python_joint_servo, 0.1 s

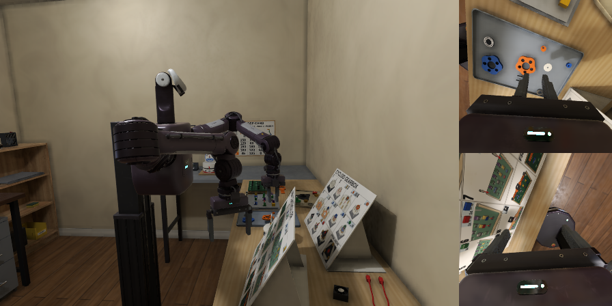R joints 137 71 -133 136 -82 11 -143, 334 -280 164, 0 0 -100, -92 -40 0, 110. L joints 112 44 -127 100 -67 12 68, 494 248 100, 0 0 -100, 97 25 0, 27. Torso joints 692. Base. Camera 430 -1085 545, -11 98 -15, 99 11 -3
right.servo_j([2.395, 1.246, -2.322, 2.380, -1.427, 0.193, -2.502])
right.gripper.move(0.110)
left.servo_j([1.962, 0.771, -2.212, 1.740, -1.165, 0.212, 1.179])
left.gripper.move(0.027)
torso.move(0.692)
base.move(0.000, 0.000, 0.000)

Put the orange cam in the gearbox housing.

right.servo_j([2.397, 1.246, -2.320, 2.381, -1.429, 0.196, -2.502])
left.servo_j([1.897, 0.839, -2.205, 1.686, -1.157, 0.165, 1.070])
